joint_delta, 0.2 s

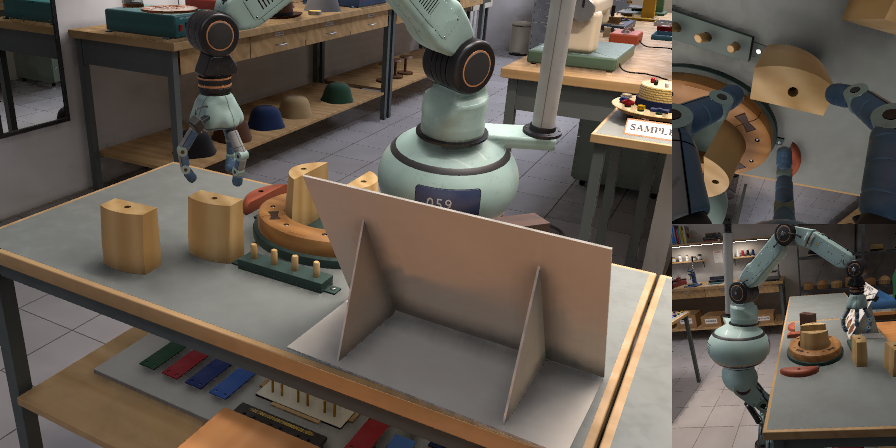R joints 48 37 82 6 57 73, 377 -428 164, 0 1 -100, -57 -82 -1, 83, tips 0 -49 146, 43 25 146, -42 25 147. Torso joints 290. Base. Camera 1563 -50 591, -91 -12 -39, -14 99 2

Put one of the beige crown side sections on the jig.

R497531458500511634499i500500500m500500500 B500500500
